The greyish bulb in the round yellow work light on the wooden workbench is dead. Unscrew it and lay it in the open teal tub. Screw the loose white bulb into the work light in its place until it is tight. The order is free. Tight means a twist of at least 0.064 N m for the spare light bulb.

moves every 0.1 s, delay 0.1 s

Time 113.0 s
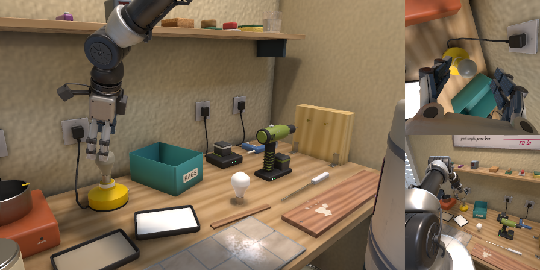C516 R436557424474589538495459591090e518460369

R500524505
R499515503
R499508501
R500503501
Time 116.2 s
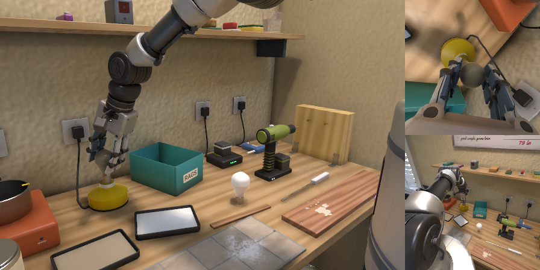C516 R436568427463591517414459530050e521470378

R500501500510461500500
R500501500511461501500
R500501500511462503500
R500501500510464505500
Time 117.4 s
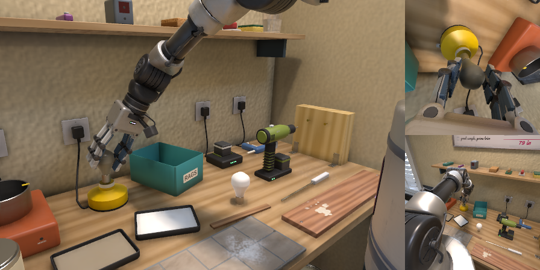C516 R436569426448585498436459434056e526472385

hold
hold
hold
hold
R500500501499504499500
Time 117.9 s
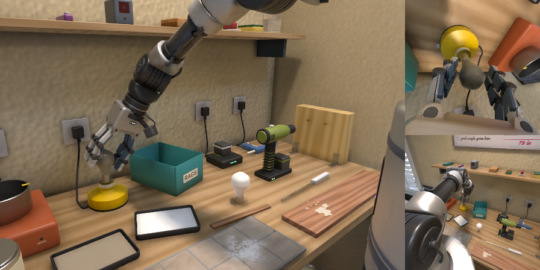C516 R436569426448585498436460434066e526472385

R500500501497510498500
R499499500494519496500
R499499500492527494500
R499499501491533495500
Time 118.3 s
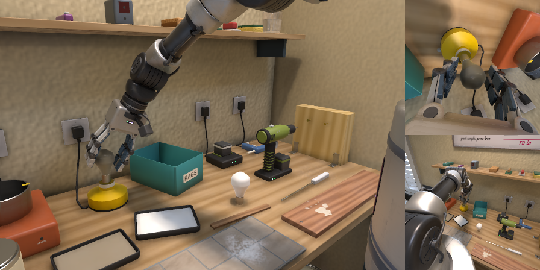C516 R436568426451587502424459450066e525471384

R500499501490537496500
R501500500489539498500
R500500501490540499500
R500500500490540501500
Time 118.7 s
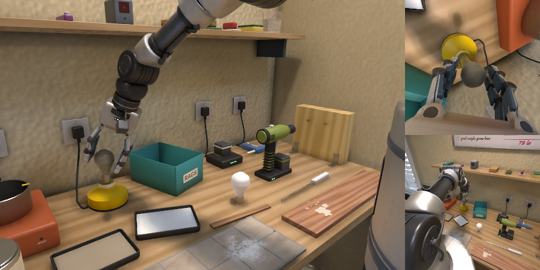C516 R436568427459591512409459501066e523470380

R500500500491541502500
R500500500492541504500
R500500500492542505500
R500500500493542507500
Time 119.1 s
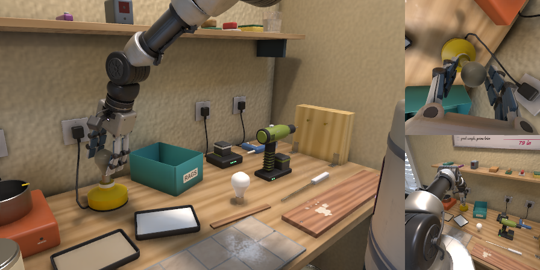C516 R436568427466591523427459555066e520470377

R500500500494540508500
R500500500495538509500
R500500500496535508500
R500500500498526507500
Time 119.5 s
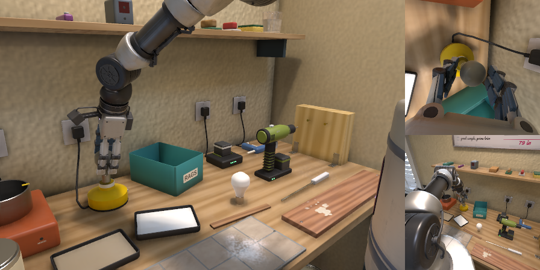C516 R436568427471590533473459587066e518470373

R499500500500517505482
R500500500
R500500500500503501500
hold
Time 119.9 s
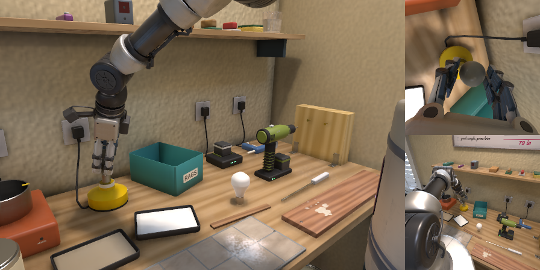C516 R436568427474589538494459591056e517471371

hold
hold
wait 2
R500500500500495498500
R500501500500488496500
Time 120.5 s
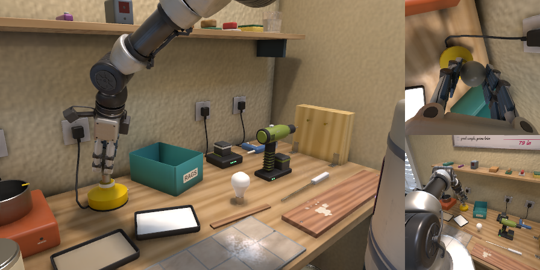C516 R436568427473588538495459591050e517471371

R500501500501478494500
R500501500502470492500
R500501500504464491500
R499501500505461491500
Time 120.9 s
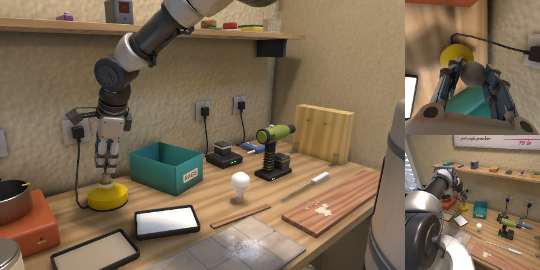C516 R436568427470590532467459585050e518470373

R499501500506459492500
R500501500507458494500
R500501500509458495500
R500501499510459496500
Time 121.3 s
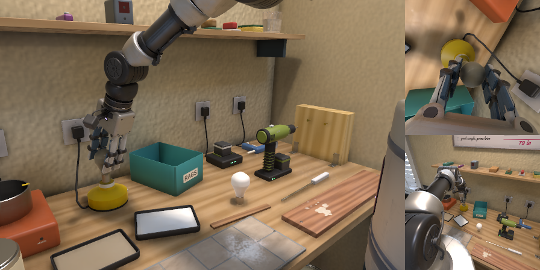C516 R435568427465591521423459549050e520470377

R500502499510459498500
R500502499510459500500
R501502500511460502500
R501502500511461504500
